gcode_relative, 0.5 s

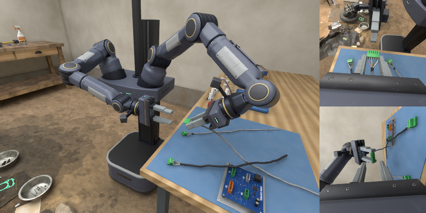R 403 412 120, 6 100 1, -1 1 -100, 34. L 406 499 124, -3 -75 -66, -100 4 0, 30. Camera 858 589 424, -80 -38 -47, -44 90 3

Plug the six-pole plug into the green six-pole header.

T1 G91 G1 X-5.9 Y-97.5 Z-1.1
T2 G91 G1 X-10.6 Y16.9 Z6.1 A14.3 B-0.4 C9.6 S0.0
